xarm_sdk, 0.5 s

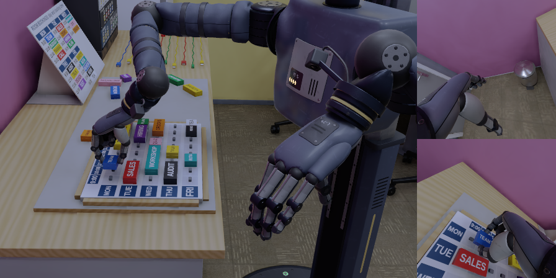R 514 -211 74, 0 -1 -100, 86 -51 0, 15, tips 15 26 124, 16 68 125, 6 45 63, -10 43 56, -22 42 51. L 440 360 276, 0 0 -100, -100 0 0, 96, tips 15 12 123, 21 -106 124, 4 -106 125, -13 -107 122, -28 -104 102. Base. Camera 790 743 638, -44 -77 -46, -88 48 3
right.set_servo_cartesian([513.9, -211.0, 73.8, 179.9, 0.7, 59.1])
right.set_gripper_position(137)
right.move_thumb(15.2, 25.7, 123.9)
right.move_index(15.6, 67.6, 125.1)
right.move_middle(6.3, 44.8, 63.1)
right.move_ring(-10.1, 43.1, 55.8)
right.move_little(-22.0, 42.0, 50.6)
left.set_servo_cartesian([440.3, 360.4, 276.1, 179.9, 0.0, -89.9])
left.set_gripper_position(850)
left.move_thumb(15.1, 12.0, 123.1)
left.move_index(21.1, -105.7, 124.2)
left.move_middle(4.0, -106.2, 125.3)
left.move_ring(-12.5, -106.9, 121.5)
left.move_little(-28.1, -104.4, 102.2)
base.move(0.0, 0.0, 0.0)

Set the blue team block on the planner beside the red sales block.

right.set_servo_cartesian([523.6, -194.5, 70.7, 180.1, 0.0, 62.6])
right.set_gripper_position(5)
right.move_thumb(16.3, 38.3, 120.8)
right.move_index(17.4, 55.0, 121.9)
right.move_middle(6.3, 44.9, 63.1)
right.move_ring(-10.2, 43.3, 55.7)
right.move_little(-21.7, 42.0, 50.5)
left.set_servo_cartesian([439.9, 359.9, 276.4, 179.9, 0.0, -89.9])
base.move(0.1, 0.0, 0.0)
